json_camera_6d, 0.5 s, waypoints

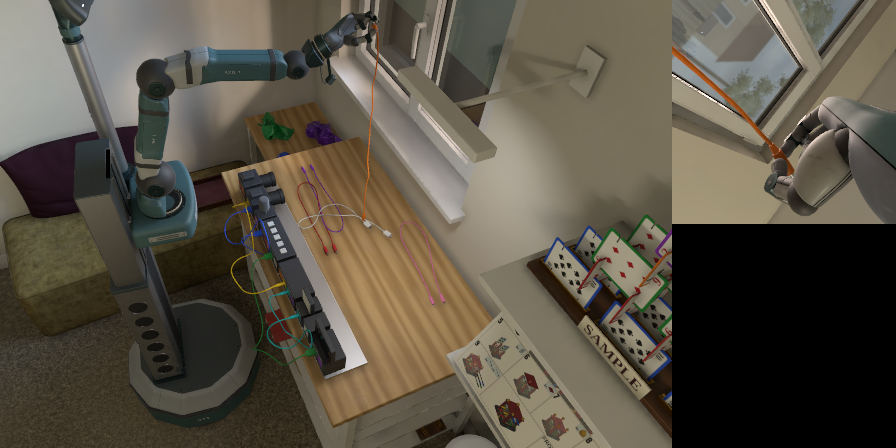R 107 -502 1341, 86 10 -49, 25 -93 25, 0, tips 19 35 107, 19 55 108, 6 45 63. Base. Camera 2351, 4 -66 -75
{"arm": {"position": [0.107, -0.502, 1.341], "rotation": [0.435, 0.344, 0.832, 0.254, -0.933, 0.254], "gripper": 0.000, "thumb": [0.019, 0.035, 0.107], "index": [0.019, 0.055, 0.108], "middle": [0.006, 0.045, 0.063]}, "base": [0.000, 0.000, 0.000]}

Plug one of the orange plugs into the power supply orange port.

{"arm": {"position": [0.126, -0.418, 1.296], "rotation": [0.472, 0.399, 0.786, 0.376, -0.898, 0.229], "gripper": 0.000, "thumb": [0.020, 0.055, 0.095], "index": [0.023, 0.036, 0.094], "middle": [0.006, 0.045, 0.063]}, "base": [0.000, 0.000, 0.000]}
